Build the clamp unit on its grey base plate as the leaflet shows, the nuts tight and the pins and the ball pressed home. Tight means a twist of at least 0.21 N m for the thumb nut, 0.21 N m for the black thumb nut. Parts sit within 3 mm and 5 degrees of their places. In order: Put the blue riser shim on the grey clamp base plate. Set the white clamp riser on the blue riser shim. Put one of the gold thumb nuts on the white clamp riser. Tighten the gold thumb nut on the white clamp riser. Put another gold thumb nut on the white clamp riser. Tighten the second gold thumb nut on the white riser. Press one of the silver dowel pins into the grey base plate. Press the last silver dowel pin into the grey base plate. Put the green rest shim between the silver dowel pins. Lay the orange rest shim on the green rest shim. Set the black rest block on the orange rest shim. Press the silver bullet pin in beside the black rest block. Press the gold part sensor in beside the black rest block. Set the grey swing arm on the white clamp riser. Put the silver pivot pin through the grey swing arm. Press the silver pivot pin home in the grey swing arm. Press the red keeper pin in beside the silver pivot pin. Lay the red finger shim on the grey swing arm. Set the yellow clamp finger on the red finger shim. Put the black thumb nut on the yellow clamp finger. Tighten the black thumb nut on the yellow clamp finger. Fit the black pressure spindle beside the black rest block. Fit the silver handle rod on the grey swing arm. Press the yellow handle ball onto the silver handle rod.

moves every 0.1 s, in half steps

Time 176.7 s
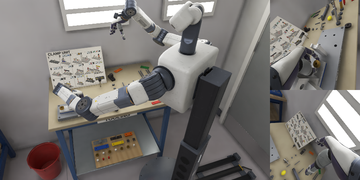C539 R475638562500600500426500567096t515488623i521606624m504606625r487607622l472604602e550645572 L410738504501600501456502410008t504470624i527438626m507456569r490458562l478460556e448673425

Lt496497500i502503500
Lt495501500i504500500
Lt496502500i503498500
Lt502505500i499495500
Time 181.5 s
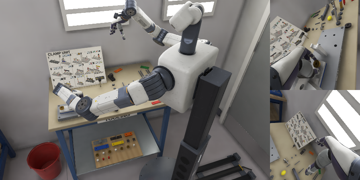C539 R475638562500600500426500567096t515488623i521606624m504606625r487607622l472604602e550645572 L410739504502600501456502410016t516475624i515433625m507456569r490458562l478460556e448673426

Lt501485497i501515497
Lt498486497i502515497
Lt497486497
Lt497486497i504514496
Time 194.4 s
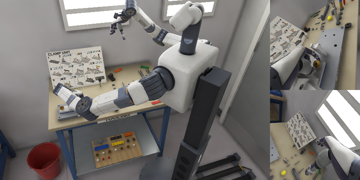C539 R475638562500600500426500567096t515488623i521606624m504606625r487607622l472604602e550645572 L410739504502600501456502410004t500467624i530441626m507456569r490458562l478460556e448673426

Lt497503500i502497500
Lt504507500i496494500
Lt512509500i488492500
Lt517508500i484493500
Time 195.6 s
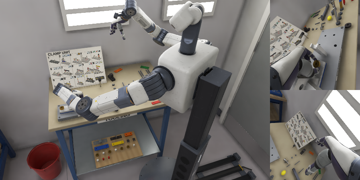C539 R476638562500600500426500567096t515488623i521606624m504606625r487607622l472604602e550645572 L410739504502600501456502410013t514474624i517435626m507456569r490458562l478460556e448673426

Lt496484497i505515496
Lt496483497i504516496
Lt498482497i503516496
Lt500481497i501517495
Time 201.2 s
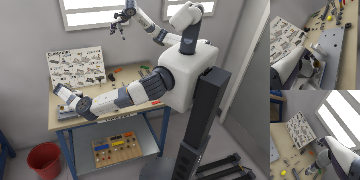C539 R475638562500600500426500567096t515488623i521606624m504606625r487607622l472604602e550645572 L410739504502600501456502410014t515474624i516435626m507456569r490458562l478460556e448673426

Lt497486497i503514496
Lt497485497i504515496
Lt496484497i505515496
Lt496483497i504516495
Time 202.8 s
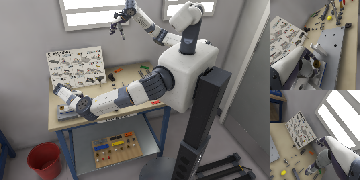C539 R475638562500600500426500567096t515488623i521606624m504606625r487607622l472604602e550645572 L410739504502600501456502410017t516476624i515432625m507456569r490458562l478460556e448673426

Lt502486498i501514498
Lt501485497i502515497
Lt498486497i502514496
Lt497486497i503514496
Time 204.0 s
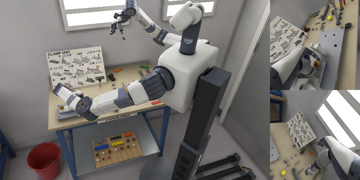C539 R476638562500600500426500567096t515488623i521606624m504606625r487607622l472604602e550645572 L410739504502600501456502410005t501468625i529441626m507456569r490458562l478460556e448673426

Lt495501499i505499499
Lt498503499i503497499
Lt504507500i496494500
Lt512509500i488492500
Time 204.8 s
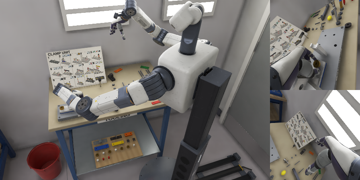C539 R475638562500600500426500567096t515488623i521606624m504606625r487607622l472604602e550645572 L410739504502600501456502410016t516475624i515434625m507456569r490458562l478460556e448673426

Lt501484497i502516497
Lt498486497
Lt497486497i502514496
Lt497486497i503514496
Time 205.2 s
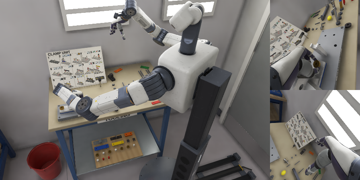C539 R476638562500600500426500567096t515488623i521606624m504606625r487607622l472604602e550645572 L410739504502600501456502410013t514474624i516435626m507456569r490458562l478460556e448673426

Lt496485497i504515495
Lt496483497i505515496
Lt496482497i504516495
Lt498482497i503516495
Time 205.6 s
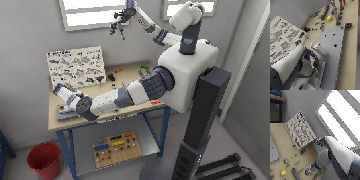C539 R476638562500600500426500567096t515488623i521606624m504606625r487607622l472604602e550645572 L410739504501600501456502410010t507471625i524437626m507456569r490458562l478460556e448673426

Lt500482497i501517495
Lt502483497i499517495
Lt496497500i503503500
Lt495501500i503500500
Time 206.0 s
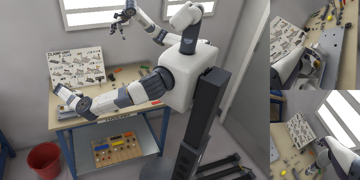C539 R475638562500600500426500567096t515488623i521606624m504606625r487607622l472604602e550645572 L410739504502600501456502410004t501467624i530441626m507456569r490458562l478460556e448673426

Lt496502500i503498500
Lt501505500i498495500
Lt509508500i492492500
Lt515508500i485492500
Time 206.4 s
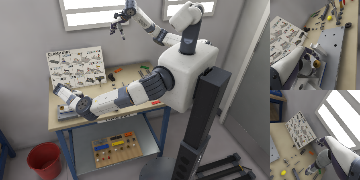C539 R475638562500600500426500567096t515488623i521606624m504606625r487607622l472604602e550645572 L410739504502600501456502410012t501472624i529436626m507456569r490458562l478460556e448673426

Lt516506500i486495500
Lt510499499i491502499
Lt505491498i498510498
Lt501485497i501515497
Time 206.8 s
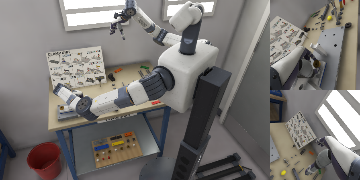C539 R475638562500600500426500567096t515488623i521606624m504606625r487607622l472604602e550645572 L410739504502600501456502410015t516475624i515434625m507456569r490458562l478460556e448673426

Lt498485497i502515497
hold
Lt497486497i503514496
Lt496485497i504515496
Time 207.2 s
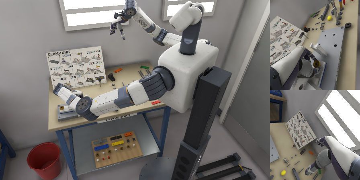C539 R476638562500600500426500567096t515488623i521606624m504606625r487607622l472604602e550645572 L410739504502600501456502410013t515474624i516435626m507456569r490458562l478460556e448673426

Lt496484497i505515496
Lt496483497i505516496
Lt498482497i504516495
Lt499482497i502517495
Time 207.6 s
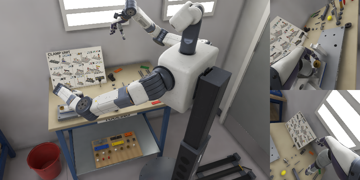C539 R476638562500600500426500567096t515488623i521606624m504606625r487607622l472604602e550645572 L410739504502600501456502410010t506472625i525437626m507456569r490458562l478460556e448673426

Lt501482497i499517495
Lt504487499i497514497
Lt502493500i498508498
Lt497499500i502501499
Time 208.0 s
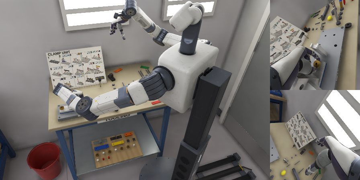C539 R476638562500600500426500567096t515488623i521606624m504606625r487607622l472604602e550645572 L410739504502600501456502410005t501468625i530441626m507456569r490458562l478460556e448673426

Lt495501499i504499499
L500502500t499504500i501496500
Lt506508500i494492500
Lt513509500i487492500
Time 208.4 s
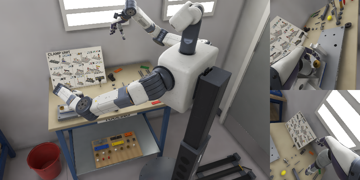C539 R475638562500600500426500567096t515488623i521606624m504606625r487607622l472604602e550645572 L410739504502600501456502410013t502473625i528435626m507456569r490458562l478460556e448673426

Lt515507500i486494500
Lt498499500i501501500
Lt502499500i498499500m500501504r500500502l500500501
Lt504500500i495498500m499501505l500500502
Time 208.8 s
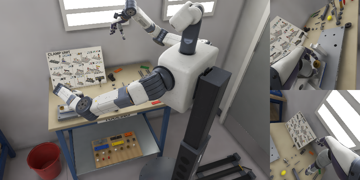C539 R475638562500600500426500567096t515488623i521606624m504606625r487607622l472604602e550645572 L410739504502600501456502410016t509475625i521432626m507456572r490458563l478460557e448673426

Lr500500502
Lt504493500i496504500r500502503l501501503
Lt501493500i499506500
Lt501498500i500507500
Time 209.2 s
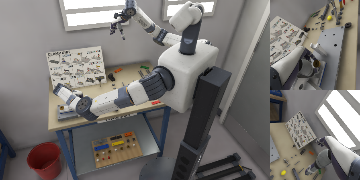C539 R475638562500600500426500567096t515488623i521606624m504606625r487607622l472604602e550645572 L410739504502600501456502410014t514474625i515433626m506457574r490460566l479461560e448673426

Lt501496499i500504499
Lt501491498i501508498m500500499r500500499l500500499
Lt501486497i501511497m500500497r500500497l500500497
Lt502485496i502513496
Lm500500497r500500497l501500497
Lm500500497r500500497
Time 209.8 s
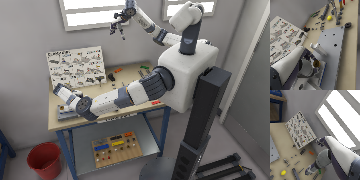C539 R475638562500600500426500567096t515488623i521606624m504606625r487607622l472604602e550645572 L410739504502600501456502410013t514473625i516435626m506456571r490460562l479461556e448673426

Lm500500497l501499498
Lm500500497r500500497l500500498
hold
Lm500500497r500499497l500500498
hold
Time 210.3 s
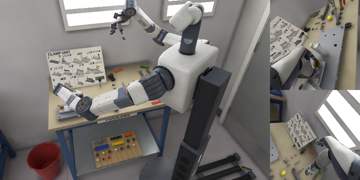C539 R475638562500600500426500567096t515488623i521606624m504606625r487607622l472604602e550645572 L410739504502600501456502410013t514473625i516435626m506456566r490460558l479460553e448673426

Lm500500497r500499498l500499498
hold
Lm500499498r500499499
hold
Lr499499499l500499499
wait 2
Lt501492498i501508498m500500501r500500501l500501501
Lt500503500i500497500m500500502r500501502l500501502
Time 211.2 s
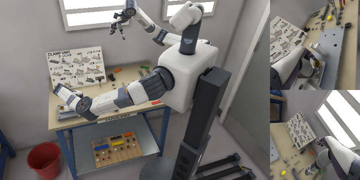C539 R475638562500600500426500567096t515488623i521606624m504606625r487607622l472604602e550645572 L410739504502600501456502410013t514473625i516435626m506455563r490458556l478459551e448673426

Lt500505500i500495500m500500503r500501503
Lm500500503l501500502
Lt501502500i499498500r500500502l501500502
Lt502500500m500500502r500500502
Lt502499500i499501500
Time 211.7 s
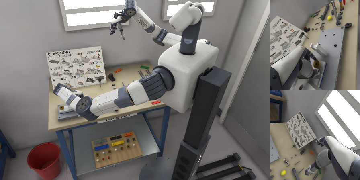C539 R475638562500600500426500567096t515488623i521606624m504606625r487607622l472604602e550645572 L410739504502600501456502410020t516478625i515430626m506456567r490459560l478460555e448673426

Lt501495499i500505499m500500502r500500501l500500501
Lt500489498i501511498r500500501
Lt500484497i502516497
Lt497486497i502515497r500500501l501500501
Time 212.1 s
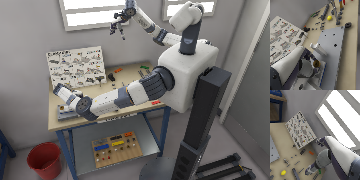C539 R475638562500600500426500567096t515488623i521606624m504606625r487607622l472604602e550645572 L410739504502600501456502410014t516474624i515435625m506456569r490459561l478460555e448673426

Lm500500501
Lt497486497i503514496
Lt497485497i505514496
Lt496483497i506515496
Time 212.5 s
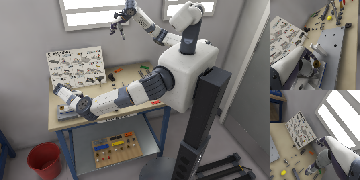C539 R476638562500600500426500567096t515488623i521606624m504606625r487607622l472604602e550645572 L410739504502600501456502410013t512474625i519436626m506456570r490459562l479460556e448673426

Lt496482497i505515496r500500501
Lt497482498i502516496
Lt499482498i500516496
Lt502482498i499516496
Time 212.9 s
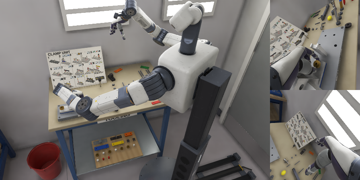C539 R476638562500600500426500567096t515488623i521606624m504606625r487607622l472604602e550645572 L410739504502600501456502410006t502468625i527439626m506456570r490459563l479460556e448673426

Lt496497499i503503499
Lt496500499i504500499
Lt496502500i504499500m500500501
Lt500505500i500496500
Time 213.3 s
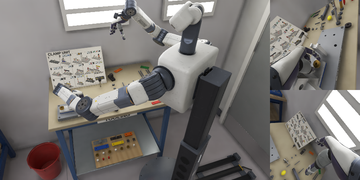C539 R475638562500600500426500567096t515488623i521606624m504606625r487607622l472604602e550645572 L410739504502600501456502410006t497469625i533440626m506456570r490459563l479460556e448673426

Lt507508500i493493500
L500500500t515508500i486492500
Lt517507500i485494500
Lt511501500i490500500
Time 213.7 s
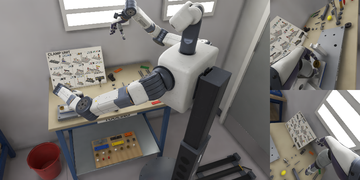C539 R475638562500600500426500567096t515488623i521606624m504606625r487607622l472604602e550645572 L410739504502600501456502410018t511476625i519431626m506456570r490459563l479460556e448673426

Lt505493499i496508499
Lt502486497i501514497
Lt501484497i502515497
Lt498486497i502514496
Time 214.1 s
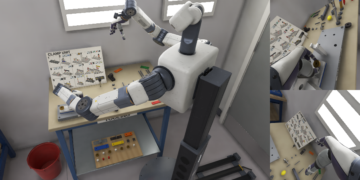C539 R475638562500600500426500567096t515488623i521606624m504606625r487607622l472604602e550645572 L410739504502600501456502410013t515474625i516435626m506456570r490459563l479460556e448673426

Lt497486497i503514496
Lt497485497i504514496
Lt496484497i504515496
Lt496483497i504515496
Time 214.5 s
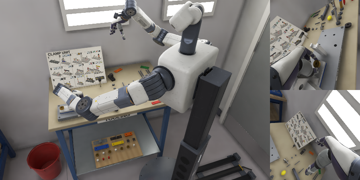C539 R475638562500600500426500567096t515488623i521606624m504606625r487607622l472604602e550645572 L410739504502600501456502410012t510473625i520436626m506456570r490459563l479460556e448673426

Lt497482497i504516495
Lt499481497i503517495
Lt501482498
Lt503483498i497516496
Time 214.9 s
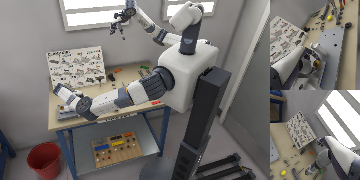C539 R475638562500600500426500567096t515488623i521606624m504606625r487607622l472604602e550645572 L410739504501600501456502410004t502467625i529440626m506456570r490459563l479460556e448673426

Lt496499500i503501500
Lt495502500i504499500
Lt498504500i502497500
Lt504507500i496493500
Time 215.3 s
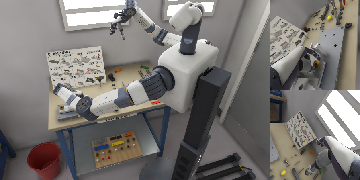C539 R475638562500600500426500567096t515488623i521606624m504606625r487607622l472604602e550645572 L410739504502600501456502410007t497469625i533439626m506456570r490459563l479460556e448673426

Lt512509500i488491500
Lt516508500i484492500
Lt513503499i487497499
Lt508496499i494505499
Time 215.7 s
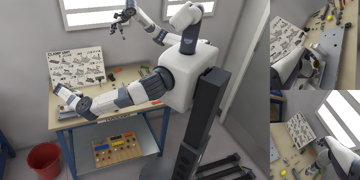C539 R475638562500600500426500567096t515488623i521606624m504606625r487607622l472604602e550645572 L410739504502600501456502410018t514476625i516431625m506456570r490459563l479460556e448673426

Lt503488498i499512498
Lt502485497i502516497
Lt498486497
Lt498486497i503514497
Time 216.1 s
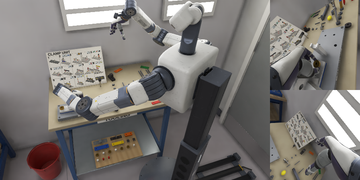C539 R475638562500600500426500567096t515488623i521606624m504606625r487607622l472604602e550645572 L410739504502600501456502410014t514474625i515435626m506456570r490459563l479460556e448673426

Lt497485497i503514496
Lt496484497i504514496
Lt496483497i504515496
Lt497482497i505516496
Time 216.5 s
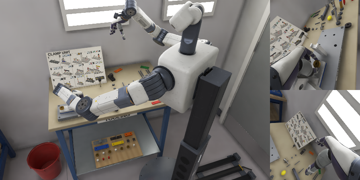C539 R475638562500600500426500567096t515488623i521606624m504606625r487607622l472604602e550645572 L410739504502600501456502410012t509473625i520435626m506456570r490459563l479460556e448673426

Lt498482497
Lt500482497i501517495
Lt502482498
Lt496497500i504503500
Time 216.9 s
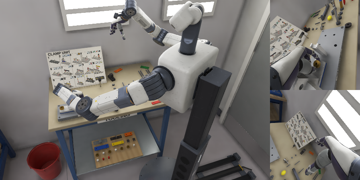C539 R475638562500600500426500567096t515488623i521606624m504606625r487607622l472604602e550645572 L410739504502600501456502410004t501467625i529440626m506456570r490459563l479460556e448673426

Lt494500500i504500500
Lt496502500i504498500
Lt501505500i499495500
Lt509508500i492492500
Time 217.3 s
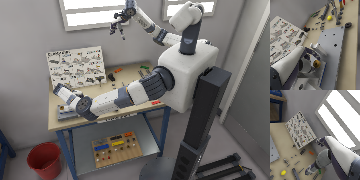C539 R475638562500600500426500567096t515488623i521606624m504606625r487607622l472604602e550645572 L410739504502600501456502410009t499470625i531437626m506456570r490459563l479460556e448673426

Lt515509500i485492500
Lt516507500i485495500
Lt510500499i491501499
Lt505491498i498509498
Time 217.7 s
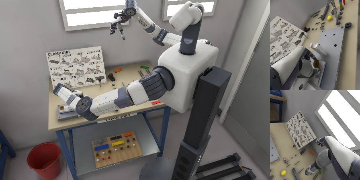C539 R475638562500600500426500567096t515488623i521606624m504606625r487607622l472604602e550645572 L410739504502600501456502410018t515477625i515431626m506456570r490459563l479460556e448673426

Lt501485497i501515497
Lt498486497i502515497
Lt497486497
Lt497486497i503513496
Lt497485497i504514496
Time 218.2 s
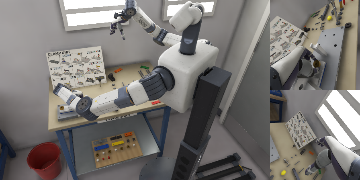C539 R476638562500600500426500567096t515488623i521606624m504606625r487607622l472604602e550645572 L410739504502600501456502410013t514473625i516436626m506456570r490459563l479460556e448673426

Lt496484497i505514496
Lt495483497i504515496
Lt496482497i503516496
Lt497482497i501516495
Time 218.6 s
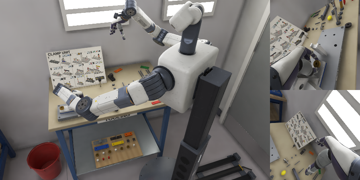C539 R475638562500600500426500567096t515488623i521606624m504606625r487607622l472604602e550645572 L410739504502600501456502410010t508471625i524437626m506456570r490459563l479460556e448673426

Lt499482497i500516495
Lt502486498i499513496
Lt499490499i500508498
Lt493496499i503502499
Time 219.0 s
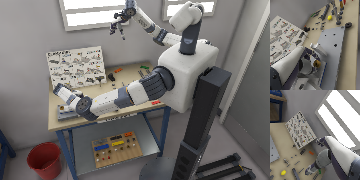C539 R475638562500600500426500567096t515488623i521606624m504606625r487607622l472604602e550645572 L410739504501600501456502410007t505470626i529440626m506456570r490459563l479460556e448673426

Lt491499499i504499500
Lt496502499i501496500
Lt505506499i494493500
L500500500t513508500i488492500
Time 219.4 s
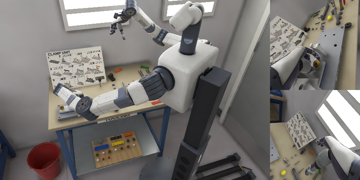C539 R475638562500600500426500567096t515488623i521606624m504606625r487607622l472604602e550645572 L410739504502600501456502410009t499470625i530436626m506456570r490459563l479460556e448673426

Lt515508500i486494500
Lt498499500i501501500
Lt503500500i498499500m500501503r500500502l500501501
Lt505501499i495498499m500501504l500501503
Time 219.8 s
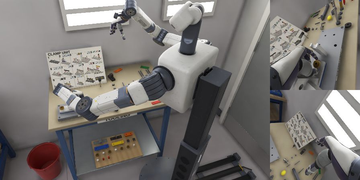C539 R475638562500600500426500567096t515488623i521606624m504606625r487607622l472604602e550645572 L410739504502600501456502410017t507475625i523432626m506456571r490459563l479460556e448673426

Lr500500502l500501503
Lt505501499i496499500r500500502
L500500500500498502500t502502500i499498500
L502500500500494504500t500501500
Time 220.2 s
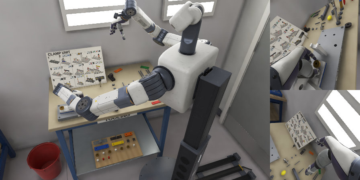C539 R475638562500600500426500567096t515488623i521606624m504606625r487607622l472604602e550645572 L410739504501600501456501410019t516477624i515429625m506457574r490459566l478461560e448673426

L502500500497488506500
L500500500497480508500
L500500500497476510500
L502500500499476512500
